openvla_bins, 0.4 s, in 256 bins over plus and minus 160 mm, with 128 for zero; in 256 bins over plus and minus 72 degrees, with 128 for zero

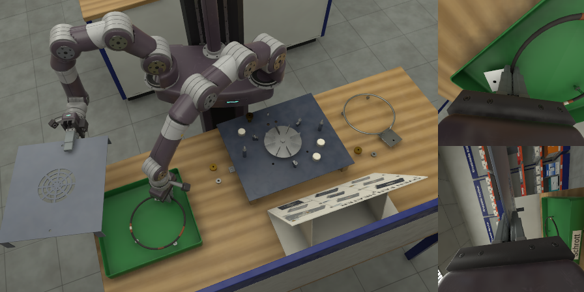R -502 11 1268, 8 83 -56, 8 55 83, 8. L -182 183 1352, 7 51 86, -45 78 -43, 7. Base. Camera 1277, -7 -51 -86

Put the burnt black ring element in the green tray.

128 128 128 128 128 128 0 128 129 130 128 128 128 0 128 128 128
